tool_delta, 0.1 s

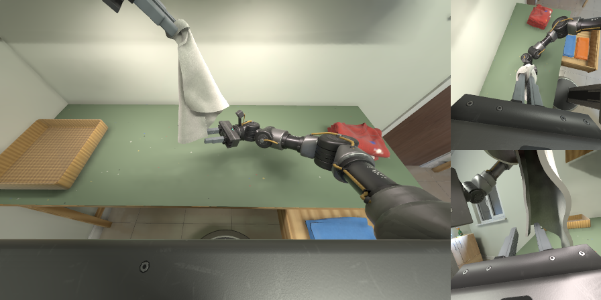R -74 429 368, -88 -28 -39, -40 0 92, 34. L -109 98 375, 60 77 21, 8 19 -98, 7. Base. Head 0 54. Camera 1383, 0 81 58, 100 0 0

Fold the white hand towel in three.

R500500500500500500466 L500500500500500500500 B500500500 E500500
